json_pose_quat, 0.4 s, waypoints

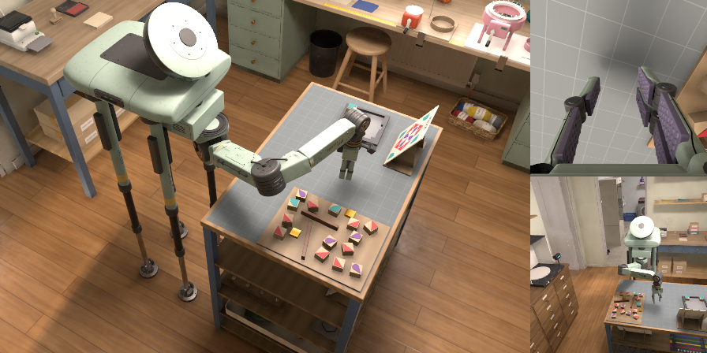R 693 182 77, 0 1 -100, 29 -96 -1, 44. Base. Camera 1000 -1073 1455, -30 59 -75, 88 48 2
{"arm": {"position": [0.693, 0.182, 0.077], "rotation": [0.003, -0.990, -0.144, -0.001], "gripper": 0.044}, "base": [0.000, 0.000, 0.000]}

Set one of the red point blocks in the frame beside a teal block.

{"arm": {"position": [0.752, 0.050, 0.077], "rotation": [0.003, -0.980, -0.199, 0.002]}}
